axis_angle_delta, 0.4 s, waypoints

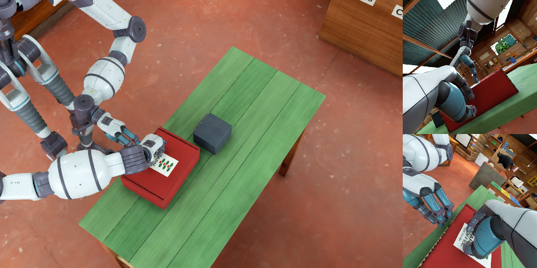R 670 -8 105, 1 3 -100, -16 99 3, 27, tips 20 34 154, 30 81 155, 6 81 155. L 563 -6 59, 74 6 -67, -67 -4 -74, 16, tips 21 -40 153, 30 -76 155, 6 -76 154. Base. Camera 1234 -491 1565, -28 40 -87, 81 58 0

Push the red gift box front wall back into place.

right position: -1.9 -0.1 -0.6; rotation: 0.60 0.76 -0.27 0.9; gripper: 2.7; thumb: 0.5 0.0 0.0; index: 0.0 0.0 0.0; middle: 0.0 0.0 0.0
left position: 0.0 0.0 -1.0; rotation: 0.17 0.97 -0.15 0.5; gripper: 1.6; thumb: 0.1 0.0 0.0; index: 0.0 0.1 -0.1
base: 0.0 0.0 0.0
